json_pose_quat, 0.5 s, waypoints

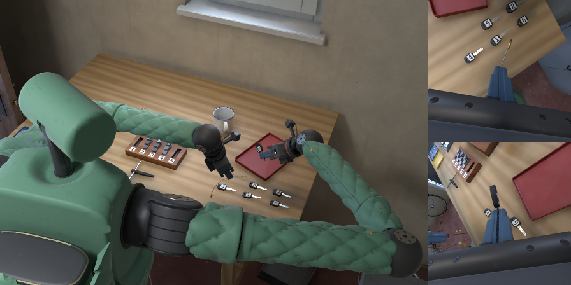R 673 -375 153, 24 71 -66, 73 -58 -35, 1. L 544 -280 157, 23 -30 -93, -81 -58 -1, 0. Camera -614 -522 1378, 72 18 -67, 25 -97 1
{"right": {"position": [0.673, -0.375, 0.153], "rotation": [0.313, -0.849, -0.334, -0.264], "gripper": 0.001}, "left": {"position": [0.544, -0.280, 0.157], "rotation": [0.084, 0.872, -0.450, 0.174], "gripper": 0.000}}

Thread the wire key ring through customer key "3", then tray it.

{"right": {"position": [0.619, -0.338, 0.136], "gripper": 0.000}, "left": {"position": [0.561, -0.241, 0.183], "rotation": [0.073, 0.920, -0.325, 0.204]}}
